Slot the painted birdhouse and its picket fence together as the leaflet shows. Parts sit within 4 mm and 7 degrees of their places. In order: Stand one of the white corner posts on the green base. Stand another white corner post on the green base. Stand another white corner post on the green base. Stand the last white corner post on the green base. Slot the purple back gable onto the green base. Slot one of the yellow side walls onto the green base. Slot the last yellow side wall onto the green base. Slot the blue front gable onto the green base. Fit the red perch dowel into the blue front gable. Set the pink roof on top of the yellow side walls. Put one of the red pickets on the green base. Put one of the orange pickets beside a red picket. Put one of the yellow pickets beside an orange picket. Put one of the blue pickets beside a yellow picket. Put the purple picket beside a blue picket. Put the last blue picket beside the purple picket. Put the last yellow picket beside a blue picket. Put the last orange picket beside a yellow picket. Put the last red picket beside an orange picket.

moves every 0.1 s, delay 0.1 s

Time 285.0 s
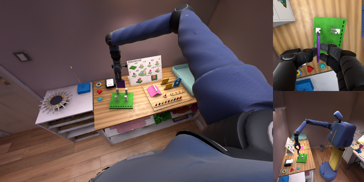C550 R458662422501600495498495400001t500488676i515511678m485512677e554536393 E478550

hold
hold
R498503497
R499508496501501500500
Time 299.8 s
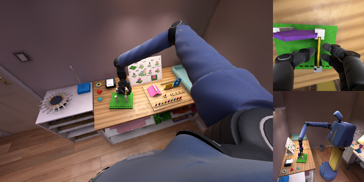C550 R470699410504600500600496497017t500479676i515519678m485519678e555552394 E478550

R500499500
hold
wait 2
R499487498e499492501
R501474499
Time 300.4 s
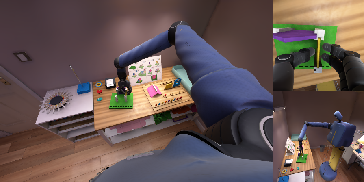C550 R470699410504600500600496497017t500479676i515519678m485519678e555552394 E478550

R508464501500501499500
R519463503500503499500
R535469509500510500500
R550480513500517501500
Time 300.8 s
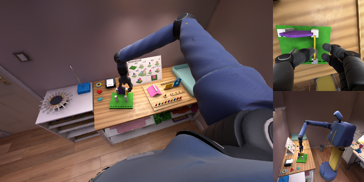C550 R474686411505600501600495495018t500479676i515519678m485519678e561543393 E478550

R559489515499519501500e556498490
R560494517499519501500e553498488
R559496516500519500500
R559496515500519500500
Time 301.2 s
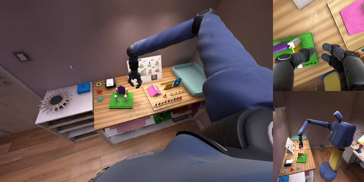C550 R497679418503600499595497469018t500479676i515519678m485519678e585539389 E478550

R558498515500518500500
R559500516501518500500e544505483
R558502516501518500500e539504483
R559504516500519500500e538505482
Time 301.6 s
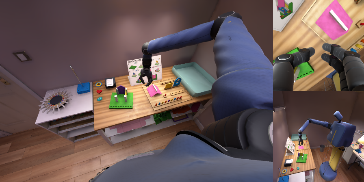C550 R523680425502600499582498443018t500479676i515519678m485519678e606541381 E478550

R560506516500519500500e534510482
R559506516501518500500e534509481
R558508515501518500500e530511482
R558509516501519500500e525509484
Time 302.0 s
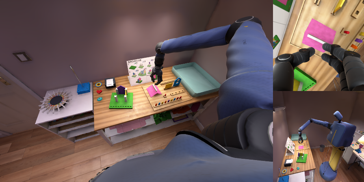C550 R549682433501600498563498423018t500479676i515519678m485519678e622544373 E478550

R558510516501518500500
R556509515501517500500
R553509514501514499500
R547510512501509499500
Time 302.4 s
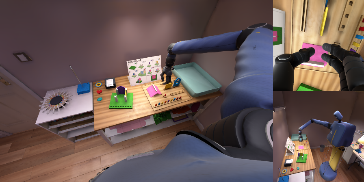C550 R574688440500600499540499408018t500479676i515519678m485519678e633548365 E478550

R532512508501505499500
R518513504e497506501
R506507501
R500500499501500500500
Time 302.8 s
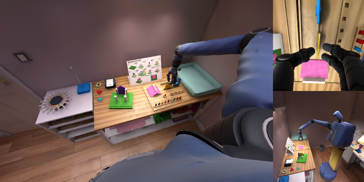C550 R589694444500600499531499405018t500479676i515519678m485519678e636551363 E478550

R499498498
hold
R500500499
R500507498501500500500
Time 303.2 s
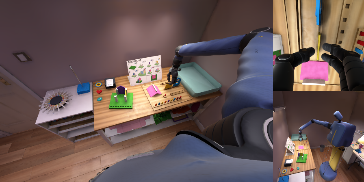C550 R590694445500600500531500405018t500479676i515519678m485519678e637550363 E478550

R500514498502501500500
R500517498
R500515499
R500508498
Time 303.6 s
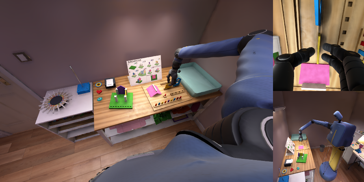C550 R590700444500600501530501405018t500479676i515519678m485519678e636553363 E478550

R499501498
hold
Rt500503500i500496500m500497500
Rt500504500i500495500m500496500
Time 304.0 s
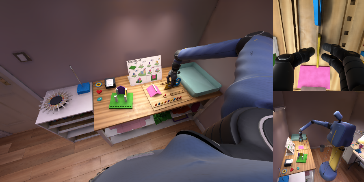C550 R590702444500600501530501405018t500479676i515519678m485519678e635554363 E478550

Ri500495500
Rt500504500i500495500m500496500
Rt500504500i500495500m500496500
Ri500495500m500496500
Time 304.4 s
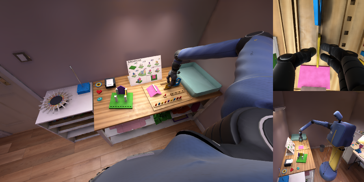C550 R590702444500600501530501405009t500483676i515514678m485515678e635554363 E478550

Rt500504501i500495500m500496501
Rt500499500i500500499m500496500
Rt500501500i500498499m500499500
Rt500506497i500494498m500496498
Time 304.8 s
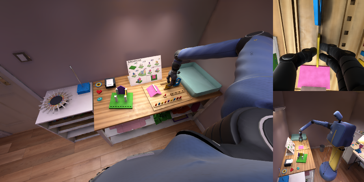C550 R590702444500600501530501405004t500485677i515511679m485512679e636554363 E478550

Rt500512495i500490497m500493497
Rt500515493i500488495m500490495
hold
hold
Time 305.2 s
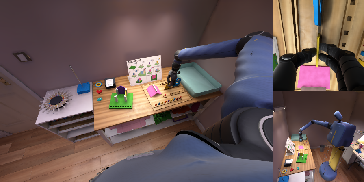C550 R590702444500600501530501405001t500486676i515510678m485511678e635554363 E478550

R499486499t500514494
R499473499
R495462498500499500500
R489459495500498500500
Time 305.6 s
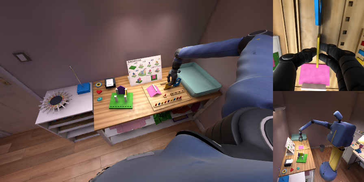C550 R590697444500600502530502405001t500487676i515509678m485510677e637552362 E478550

R473459492500495500500
R457461489499492500500e489481509
R446466487499488499500
R443471486499485499500
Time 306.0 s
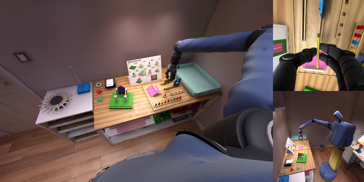C550 R579681442499600502537502407001t500487676i515509678m485511677e638546361 E478550

R443475485499484500500
R442475485499484500500e472488519
R442476485499485500500e467486521
R441477485499485500500
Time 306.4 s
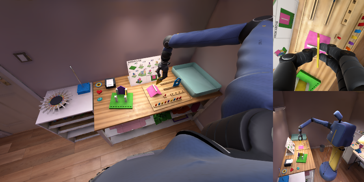C550 R555670436500600501557501418001t500487676i515509678m485511677e629540368 E478550

R441479485499485500500
R440482484499484499500
R441485484499484499500e457490521
R439487485499484500500e455490520
